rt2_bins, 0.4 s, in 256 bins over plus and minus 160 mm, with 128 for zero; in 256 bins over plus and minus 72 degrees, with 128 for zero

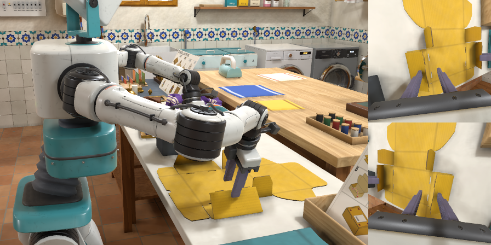R 444 -176 71, 0 40 -92, 0 -92 -40, 50. L 441 114 72, 0 -40 -92, 1 -92 40, 50. Base. Camera 0 -1149 578, 28 91 -29, 96 -29 1

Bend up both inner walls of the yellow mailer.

0 128 100 147 119 128 128 234 115 146 154 146 128 138 147 128 128 128
